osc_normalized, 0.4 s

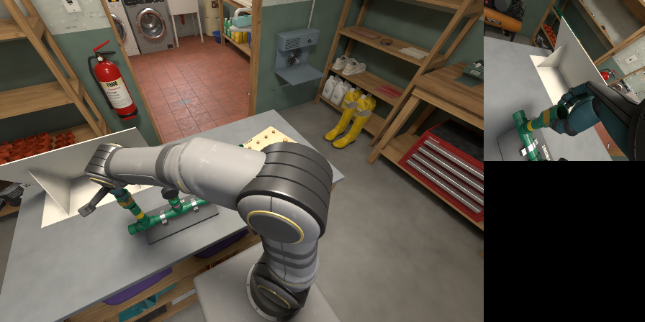R 410 278 1046, -1 0 -100, 91 41 -1, 27, tips 14 19 104, 21 58 105, 5 59 105. Base. Camera 9 124 1512, 58 -30 -75, -46 -89 0

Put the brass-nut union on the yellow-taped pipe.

[-0.002, -0.006, -0.103, -0.051, -0.037, -0.042, 0.69, 0.000, 0.000, 0.000, 0.000, 0.000, 0.000, 0.000, 0.000, 0.000, 0.000, 0.000, 0.000]
